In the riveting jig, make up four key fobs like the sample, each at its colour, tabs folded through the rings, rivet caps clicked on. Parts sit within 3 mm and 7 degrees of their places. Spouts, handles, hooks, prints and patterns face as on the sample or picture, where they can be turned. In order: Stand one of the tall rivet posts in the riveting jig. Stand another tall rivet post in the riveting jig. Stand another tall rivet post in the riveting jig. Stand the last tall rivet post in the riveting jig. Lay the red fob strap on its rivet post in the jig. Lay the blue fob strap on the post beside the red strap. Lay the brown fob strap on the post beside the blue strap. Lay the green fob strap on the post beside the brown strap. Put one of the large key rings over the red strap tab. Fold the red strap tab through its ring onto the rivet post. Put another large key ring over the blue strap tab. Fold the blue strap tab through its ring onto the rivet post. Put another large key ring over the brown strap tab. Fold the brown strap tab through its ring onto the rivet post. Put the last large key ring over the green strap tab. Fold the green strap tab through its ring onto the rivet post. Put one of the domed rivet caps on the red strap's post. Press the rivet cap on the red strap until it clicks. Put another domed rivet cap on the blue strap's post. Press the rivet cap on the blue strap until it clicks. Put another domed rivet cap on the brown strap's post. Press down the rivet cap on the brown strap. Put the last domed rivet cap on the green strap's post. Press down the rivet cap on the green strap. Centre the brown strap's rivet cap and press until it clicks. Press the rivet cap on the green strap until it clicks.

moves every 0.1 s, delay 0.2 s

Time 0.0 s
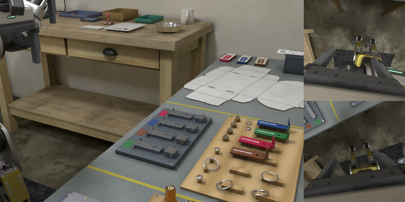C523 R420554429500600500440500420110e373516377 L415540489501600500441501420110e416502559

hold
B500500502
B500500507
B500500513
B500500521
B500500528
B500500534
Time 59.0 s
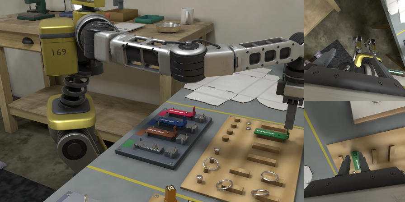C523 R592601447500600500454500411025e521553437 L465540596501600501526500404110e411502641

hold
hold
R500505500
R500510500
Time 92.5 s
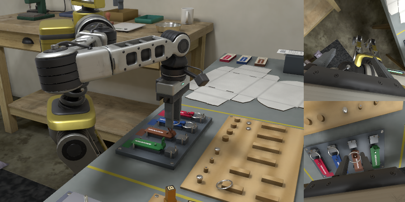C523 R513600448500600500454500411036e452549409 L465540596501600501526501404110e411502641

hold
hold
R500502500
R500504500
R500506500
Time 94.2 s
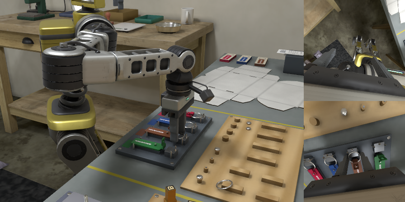C523 R516608446500600500454500411036e454548409 L465540597501600501526500404110e411503641

R500500500
hold
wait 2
R501493499
R502487498500500500461
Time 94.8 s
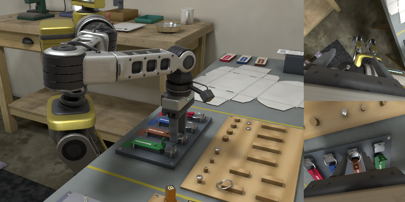C523 R516608446500600500454500411045e454548409 L465540597501600501526500404110e411503641

R502485498
R501487500
R499493501
R498499501
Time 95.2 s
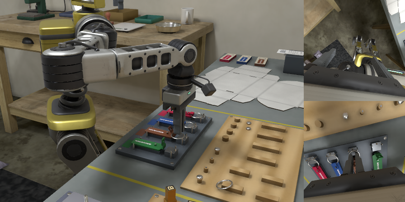C523 R517603445500600500454500411003e454548409 L465540597501600501526500404110e411502641

R496502502e497502500
R495503503e497504500
R494503503
R495504503
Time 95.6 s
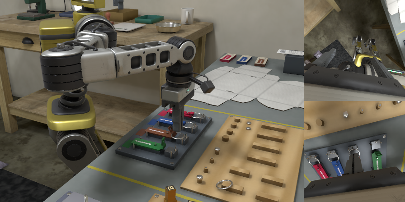C523 R515603446500600500454500411003e453549409 L465540597501600501526500404110e411502641

R495505502
R496505502
R496505502
R497504501
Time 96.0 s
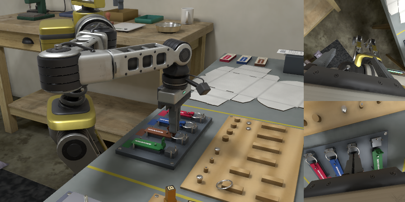C523 R513605447500600500454500411003e452549409 L465540597501600501526501404110e411502641

R498503501
R499502501
hold
hold
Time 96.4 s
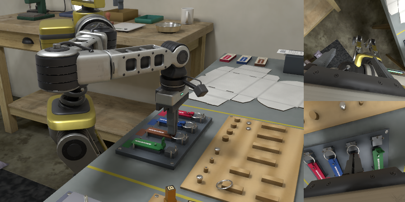C523 R512606448500600500454500411003e451548409 L465540597501600501526500404110e411502641

R500495500
R501487498
R505479491
R509476482500500500540
R516483470500500500540
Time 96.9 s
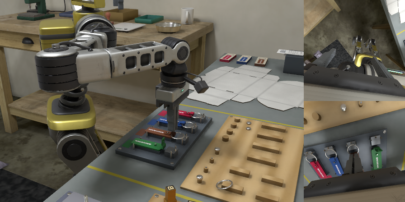C523 R513601446500600500454500411003e451548409 L465540597501600501526500404110e411502641

R522493459500500500538e504503499
R524499453
R525500451
R526500450
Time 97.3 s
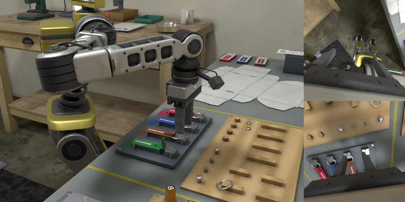C523 R521596430500600501454501411047e453549409 L465540596501600501526500404110e411503641

R526501450
R526501451
R524503454
R519512463
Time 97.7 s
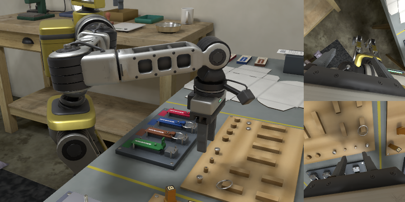C523 R532596409500600501454501411047e461548408 L465540596501600501526500404110e411503641

R514521474
R507523486e507504500
R503518495
R501510500
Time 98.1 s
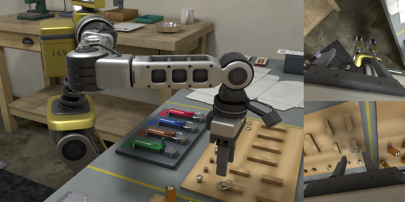C523 R538603398500600501454500411047e467549408 L465540596501600501526500404110e411503641

hold
hold
hold
hold
R499505500
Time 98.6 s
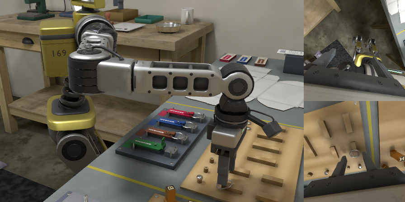C523 R539606398500600500454500411047e467549408 L465540596501600501526500404110e411503641

R499511500
R499514500
R500513500
R500510500
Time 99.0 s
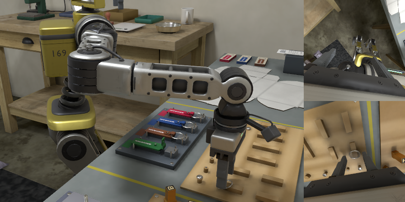C523 R538610397500600500454500411047e467549408 L465540596501600501526500404110e411503641

R500505500
R500502500
hold
hold
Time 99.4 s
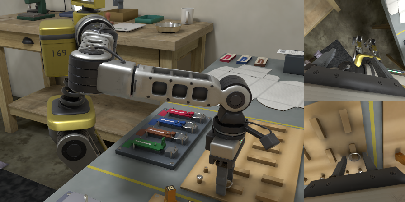C523 R538613397500600500454500411047e467549408 L465540597501600501526500404110e411503641

R500500500500500500484
hold
hold
hold
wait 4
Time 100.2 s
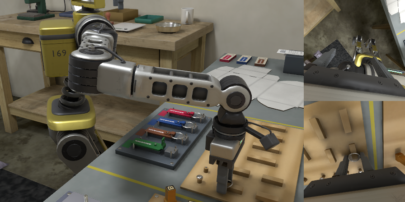C523 R538613397500600500454500411036e467549408 L465540597501600501526500404110e411503641

R500492500
R500483500
R499471502
R495464505
R486469514e486501499
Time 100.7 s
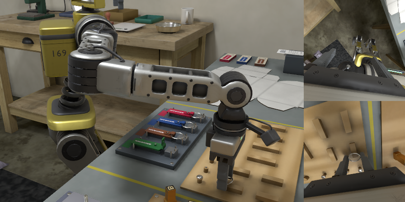C523 R538608398500600500454500411036e466549408 L465540596501600501526500404110e411503641

R477481524
R469492533
R463498538
R461500541e465499505
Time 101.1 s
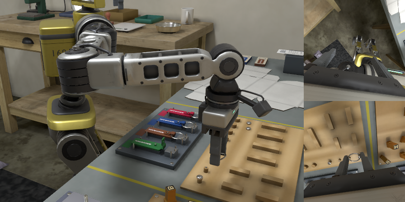C523 R531597405501600499454500411036e457549408 L465540596501600501526501404110e411502641

R461500541501500501500e466502506 Le498499498
R464500537e471501507
R469501533e475499507
R478505523e482503505
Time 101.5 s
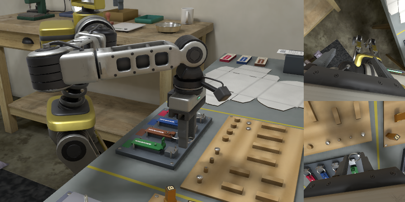C523 R515596422500600499454499411036e442548411 L465540597500600501526500404110e410502641

R489507512e491500503
R496506504e496500501
hold
hold
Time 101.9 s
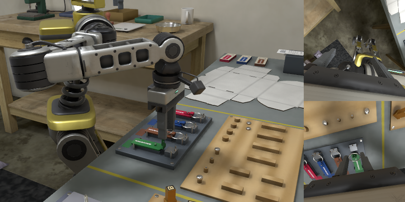C523 R507598430500600500454500411036e437549412 L465540596501600501526501404110e410502641

hold
hold
R500502500
R500504500
R500507500
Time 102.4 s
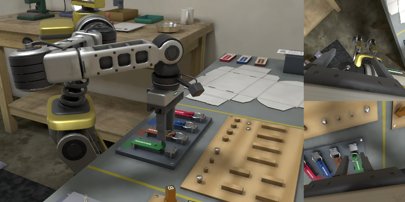C523 R507598430500600500454500411036e437549412 L465540597501600501526501404110e410502641

R499510500
R500511500
R500512500
R501511500
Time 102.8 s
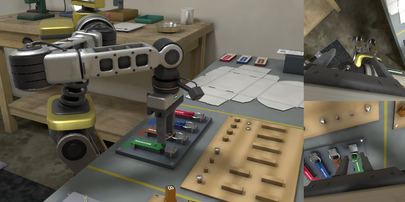C523 R507602430500600500454500411036e437549413 L465540597501600501526500404110e410502641

R501510500
R502509499
R502508499
R502505499
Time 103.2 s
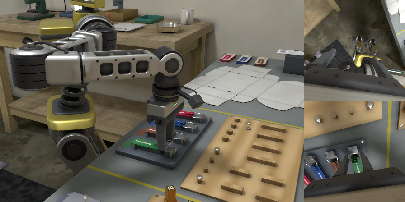C523 R507606430500600500454500411036e437548412 L465540597501600501526500404110e410502641

R501504499
hold
R500501500500500500510
R500501500500500500509
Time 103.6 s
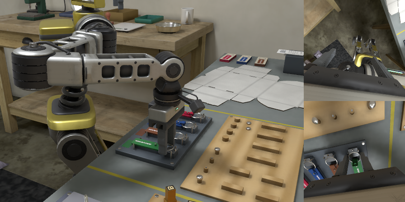C523 R508608430500600500454500411036e438548412 L465540597501600501526500404110e410502641

hold
hold
hold
hold
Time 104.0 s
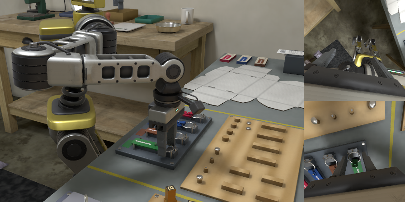C523 R508609430500600500454500411045e438548412 L465540597501600501526500404110e410502641

R502492500
R503485499500500500462
R502485499e500504499
R500488500
R499493500
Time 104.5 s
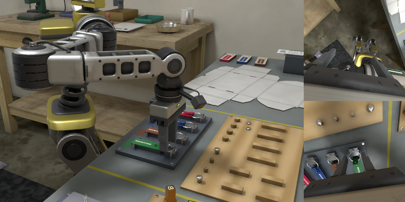C523 R509604429500600500454500411010e439549412 L465540597501600501526501404110e410502641

R498498501
R496502502
R495503503
R494504503
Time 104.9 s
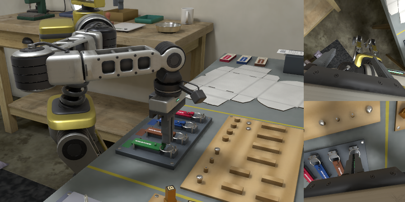C523 R508603430500600500454500411004e438549412 L465540597501600501526500404110e410502641

R495504503
R495504502
R495505502
R496505502
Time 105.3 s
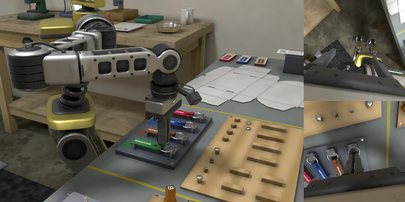C523 R506604431500600500454500411004e436549413 L465540597501600501526500404110e410502641

R497504502
R499503501
R499502500
hold
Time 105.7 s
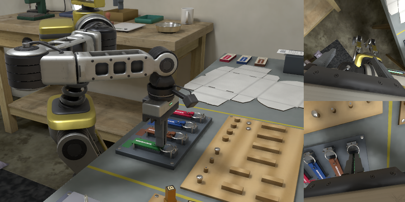C523 R504606432500600500454500411004e434549413 L465540597501600501526500404110e410502641

hold
R500495501
R502489502
R510487506
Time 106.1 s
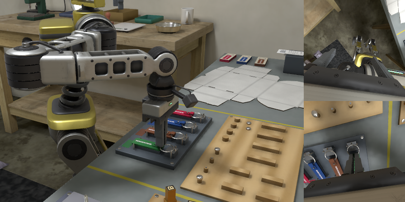C523 R504605432500600500454500411004e434549413 L465540597501600501526500404110e410502641

R519490512500500500518
R531495520e544502489
R540498525e557504489
R545499528e561504492
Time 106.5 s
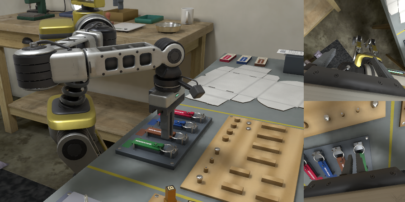C523 R512601437500600500454500411022e445548410 L465540597501600501526500404110e410502641

R546500529e563503498
R545501529
R545500529
R545500529
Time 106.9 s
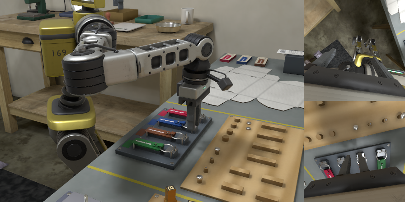C523 R531601449500600500454500411022e471550409 L465540597501600501526501404110e410502641

R545500529
R545500529
R545500529
R545500529
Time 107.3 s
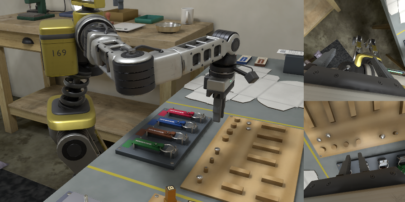C523 R550601461499600500454500411022e495553416 L465540596501600501526501404110e410502641

R544501528e541501529
R537505524
R529509518
R517514510
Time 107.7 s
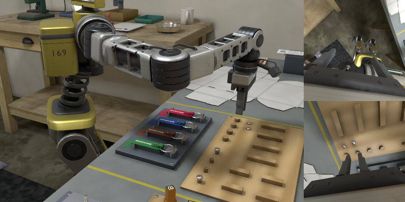C523 R568602473499600500454500411022e512554428 L465540597501600501526500404110e410502641

R507515503
R502510500
hold
hold
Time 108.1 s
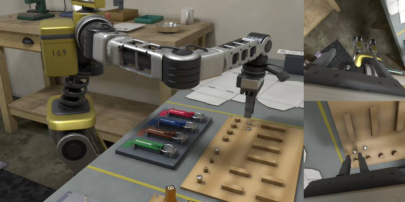C523 R573607476500600500454500411022e516556432 L465540596501600501526501404110e410502641

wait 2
R499505500
R499510500
R500514500
R500514500
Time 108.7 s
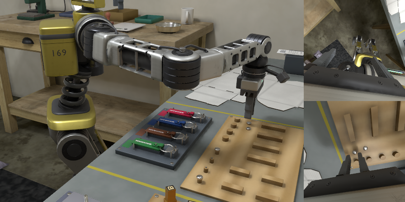C523 R573608476500600500454500411022e516556432 L465540597501600501526500404110e410502641

R500510500
R500505500
hold
R500501500500500500486
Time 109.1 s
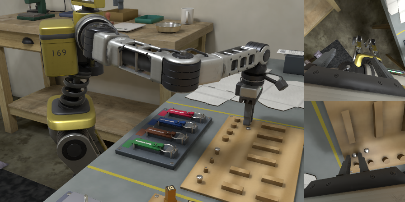C523 R573613476500600500454500411022e516557432 L465540597501600501526500404110e410502641

hold
hold
hold
hold
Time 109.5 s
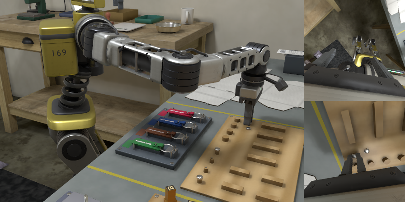C523 R573613476500600500454500411014e516557432 L465540597501600501526500404110e410502641

hold
R500494500
R499485500
R496473500
R489468501
R475474504
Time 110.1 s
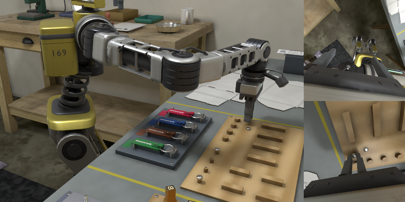C523 R572607476500600500454500411014e515556431 L465540597501600501526500404110e410502641

R461486506
R450495507
R446499507
R444501508
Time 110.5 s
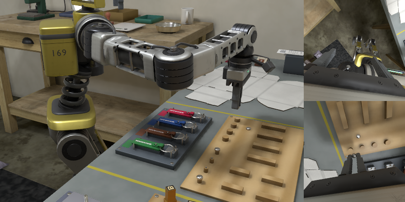C523 R557600478501600500454500411014e509554425 L465540597500600501526500404110e410502641

R444501508
R448501507
R455501506500500501500
R469503505
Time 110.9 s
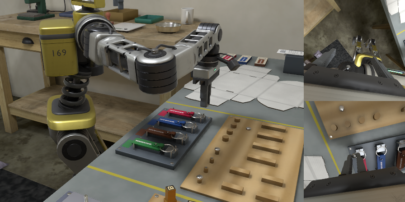C523 R534600481501600500454500411014e499553418 L465540597500600501526500404110e410502641

R483505503
R493505501
hold
hold
